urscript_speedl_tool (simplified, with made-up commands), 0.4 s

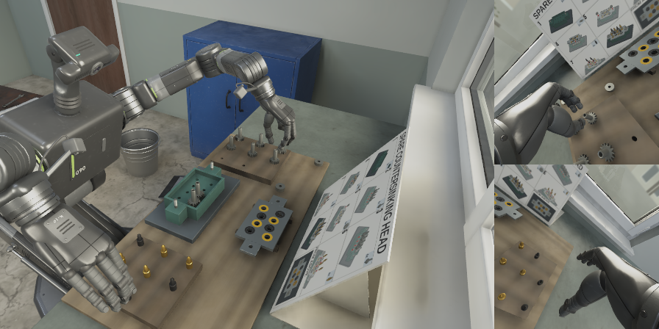R -212 468 316, 0 100 0, 90 0 -43, 96, tips 15 -12 123, 21 106 124, 4 106 125, -13 107 122, -28 104 102. L 114 528 825, 0 100 0, -89 0 45, 18, tips 15 -31 124, 24 -63 126, 6 -64 125, -10 -41 65, -21 -39 59. Base. Camera 633, 3 60 80, 100 -5 0

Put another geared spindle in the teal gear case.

right: speedl(in_tool([0.000, 0.000, 0.000, 0.00, 0.00, 0.00]), a=5)
right: rq_move(0)
right: set_thumb([0.000, 0.000, 0.000])
right: set_index([0.000, 0.000, 0.000])
right: set_middle([0.000, 0.000, 0.000])
right: set_ring([0.000, 0.000, 0.000])
right: set_little([0.000, 0.000, 0.000])
left: speedl(in_tool([-0.001, 0.000, 0.050, 0.00, 0.00, 0.00]), a=5)
left: rq_move(204)
left: set_thumb([0.000, 0.000, 0.000])
left: set_index([0.000, 0.000, 0.000])
left: set_middle([0.000, 0.000, 0.000])
left: set_ring([0.000, 0.000, 0.000])
left: set_little([0.000, 0.000, 0.000])
set_base([0.000, 0.000, 0.000])
